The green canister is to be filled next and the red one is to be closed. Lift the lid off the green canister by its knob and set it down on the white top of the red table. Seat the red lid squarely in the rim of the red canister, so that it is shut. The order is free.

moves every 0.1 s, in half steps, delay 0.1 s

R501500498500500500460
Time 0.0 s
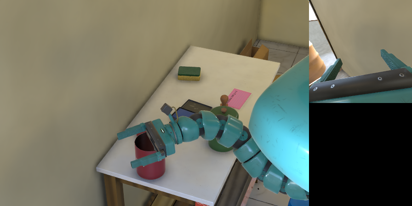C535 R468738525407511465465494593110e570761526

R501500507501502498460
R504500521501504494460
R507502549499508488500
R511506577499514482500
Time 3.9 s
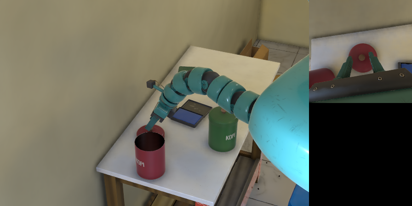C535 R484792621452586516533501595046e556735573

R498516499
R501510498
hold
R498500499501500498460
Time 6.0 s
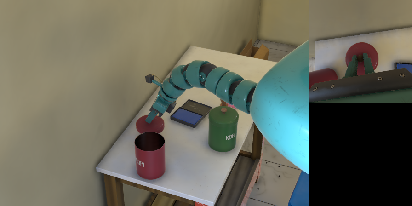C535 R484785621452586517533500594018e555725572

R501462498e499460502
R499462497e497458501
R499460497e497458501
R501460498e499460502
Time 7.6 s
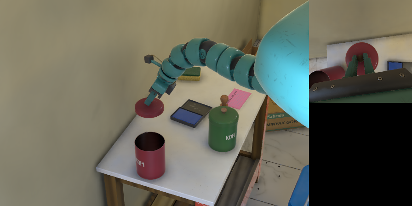C535 R484766621452586517533500594018e555704572

R500480461500496500500
R500480432500492500500
R500478406500488500500
R502480389500486500500
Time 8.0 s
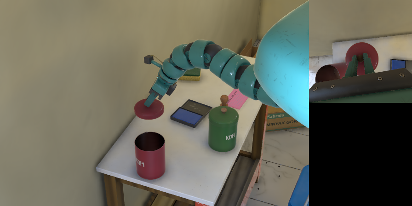C535 R484761609451586515528499596018e559711565

R498484381498484499500
R498492381498484499500
R497500394498484499500
R500508408498486499500e512524459
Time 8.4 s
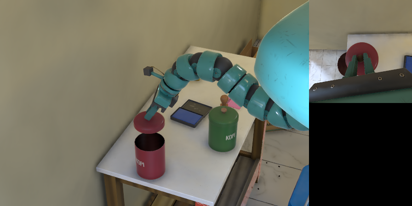C535 R484759585450586510518499598018e562719552

R497512437
R500518465500494500500
R499508487
R500500496
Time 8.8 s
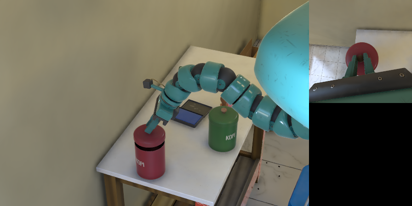C535 R484762577450586507513500599018e564722548

hold
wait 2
R499506497
R499514497
R501516498
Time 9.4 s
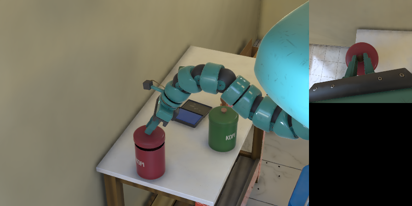C535 R484763576449586507513500599018e564723547

R501514498
R501514498
R502512496
R502512496
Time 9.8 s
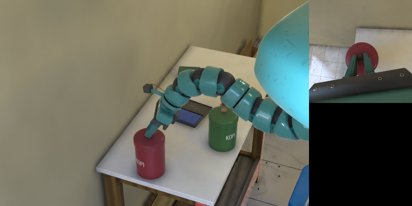C535 R484766577449586507513500599018e564724547

R499514497
R498516499
R496514498
R496512498
